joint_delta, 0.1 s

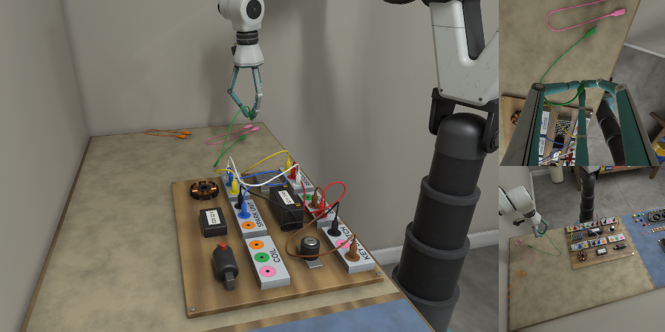R joints 62 114 -85 118 -90 70 38, 215 -518 119, -6 0 -100, -83 55 5, 7, tips 0 -10 198, 9 5 199, -8 5 200. Torso joints 467. Base. Camera 785 384 474, -48 -76 -44, -85 53 0

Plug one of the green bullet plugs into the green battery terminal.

R513498495538492491336493t500512496i484491493m516487492 B500500500
